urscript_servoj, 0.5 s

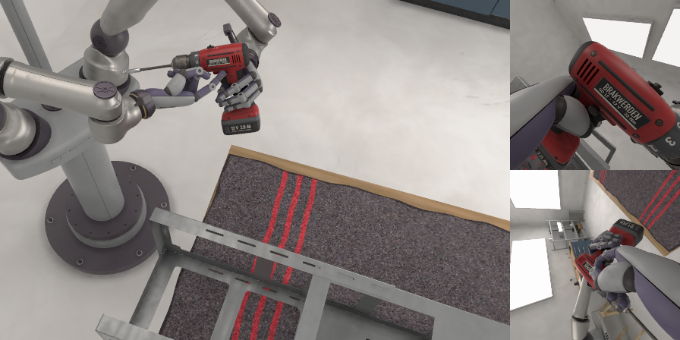R joints -30 31 76 67 53 45, 448 179 525, -38 87 32, 57 49 -66, 0, tips 36 86 104, 30 125 132, 6 28 83, -11 24 77. L joints 19 22 93 95 72 -62, 529 186 447, 8 -99 -7, -89 -4 -45, 0, tips 16 -46 134, 23 -54 138, 5 -49 135, -12 -54 132. Camera 1069 -342 1399, -32 40 -86, 72 69 6
servoj([-0.5272, 0.5409, 1.3308, 1.1762, 0.9336, 0.7792]) # right
rq_move(255) # right
set_thumb([0.036, 0.086, 0.104]) # right
set_index([0.030, 0.125, 0.132]) # right
set_middle([0.006, 0.028, 0.083]) # right
set_ring([-0.011, 0.024, 0.077]) # right
servoj([0.3332, 0.3784, 1.6302, 1.6506, 1.2649, -1.0782]) # left
rq_move(255) # left
set_thumb([0.016, -0.046, 0.134]) # left
set_index([0.023, -0.054, 0.138]) # left
set_middle([0.005, -0.049, 0.135]) # left
set_ring([-0.012, -0.054, 0.132]) # left

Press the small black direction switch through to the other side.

servoj([-0.5119, 0.5457, 1.4068, 1.3206, 0.9179, 0.5420]) # right
set_thumb([0.035, 0.086, 0.104]) # right
set_index([0.029, 0.119, 0.135]) # right
set_middle([0.005, 0.028, 0.083]) # right
servoj([0.3154, 0.3641, 1.6259, 1.6250, 1.2283, -1.0520]) # left
set_thumb([0.021, -0.077, 0.118]) # left
set_index([0.021, -0.030, 0.125]) # left
set_middle([0.005, -0.043, 0.131]) # left
set_ring([-0.012, -0.053, 0.131]) # left
